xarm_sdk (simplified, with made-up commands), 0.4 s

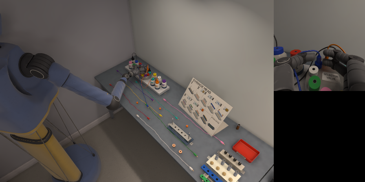R 887 -683 132, 84 -54 -10, -54 -84 6, 19, tips 0 -22 159, 15 19 160, -15 20 160. Base. Camera -709 -1126 1402, 67 24 -70, 23 -97 -10
arm.set_servo_cartesian([887.5, -683.4, 131.8, 149.9, -83.1, -2.5])
arm.set_gripper_position(105)
arm.move_thumb(0.0, -21.7, 158.6)
arm.move_index(15.2, 19.5, 160.2)
arm.move_middle(-15.2, 19.6, 159.8)
base.move(0.0, 0.0, 0.0)

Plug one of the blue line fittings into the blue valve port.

arm.set_servo_cartesian([805.8, -671.5, 149.3, 179.1, -71.2, -27.6])
arm.set_gripper_position(107)
arm.move_thumb(0.0, -22.4, 159.1)
arm.move_index(15.2, 19.8, 160.1)
arm.move_middle(-15.2, 20.2, 159.8)
base.move(0.0, -0.1, 0.0)
